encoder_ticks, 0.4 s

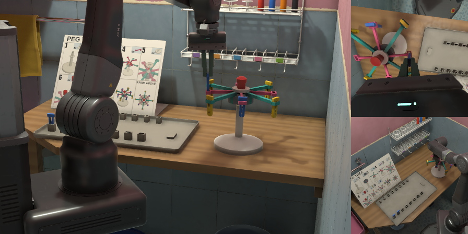R joints -29 22 85 -2 71 150, 491 151 240, 4 -3 -100, -86 50 -4, 7. Torso joints 421. Base. Camera -300 -1208 609, 43 85 -31, 90 -45 1
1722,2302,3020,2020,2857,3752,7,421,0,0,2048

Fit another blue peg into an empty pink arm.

1721,2310,3031,2017,2839,3754,0,421,0,0,2048
